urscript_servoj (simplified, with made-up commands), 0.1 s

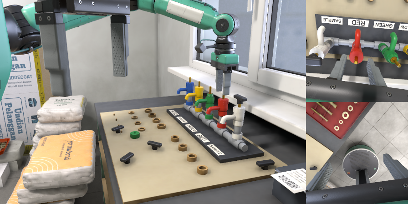R joints 107 23 -89 95 -73 96 -107, 558 -39 344, 0 0 -100, 0 -100 0, 110. L joints -53 122 33 78 114 -71 -139, 616 568 192, 0 0 -100, -57 82 0, 43. Torso joints 636. Base. Camera 760 -305 403, -40 87 -28, 91 41 -2
right: servoj([1.8723, 0.3981, -1.5496, 1.6614, -1.2820, 1.6807, -1.8591])
right: rq_move(0)
left: servoj([-0.9284, 2.1268, 0.5725, 1.3575, 1.9916, -1.2358, -2.4272])
left: rq_move(154)
set_torso([0.636])
set_base([0.000, 0.000, 0.0000])

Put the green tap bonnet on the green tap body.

right: servoj([1.8728, 0.3970, -1.5495, 1.6615, -1.2818, 1.6810, -1.8579])
left: servoj([-0.8217, 2.0538, 0.5256, 1.5013, 1.9284, -1.2514, -2.3165])
set_base([0.000, 0.000, -0.0003])
